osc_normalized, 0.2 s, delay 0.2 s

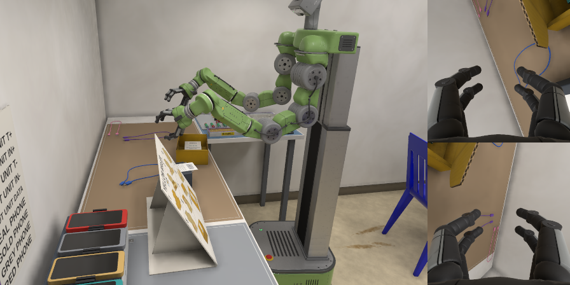R 684 -208 1016, 71 42 -57, 48 30 82, 62, tips 19 -39 147, 18 39 147, -18 39 147, -18 -39 147. L 682 204 1015, 71 -40 -58, -49 29 -82, 62, tips 19 39 147, 18 -39 147, -18 -39 147, -18 39 147. Base. Camera 534 1557 1464, -5 -93 -35, -100 4 3

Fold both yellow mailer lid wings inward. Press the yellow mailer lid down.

[0.004, 0.000, -0.002, 0.000, 0.000, 0.000, 0.02, 0.000, 0.000, 0.000, 0.000, 0.000, 0.000, 0.000, 0.000, 0.000, 0.000, 0.000, 0.000, 0.004, 0.000, 0.001, 0.000, 0.000, 0.000, 0.02, 0.000, 0.000, 0.000, 0.000, 0.000, 0.000, 0.000, 0.000, 0.000, 0.000, 0.000, 0.000, 0.000, 0.000, 0.000]
